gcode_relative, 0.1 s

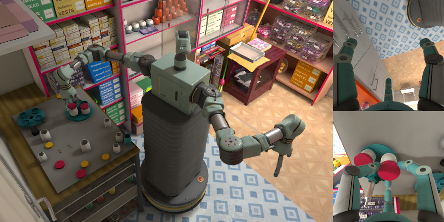R 414 -513 128, 0 0 -100, 75 -66 -1, 43, tips 0 -28 145, 26 15 145, -26 14 145. L 49 607 244, 0 0 -100, 0 -100 0, 142, tips 0 82 147, 71 -41 147, -71 -41 147. Base. Camera 949 682 1270, -55 -45 -70, -66 76 3

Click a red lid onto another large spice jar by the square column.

T1 G91 G1 X0.2 Y-0.7 Z-1.0 A0.1 B-0.4 C-0.3 S27.6
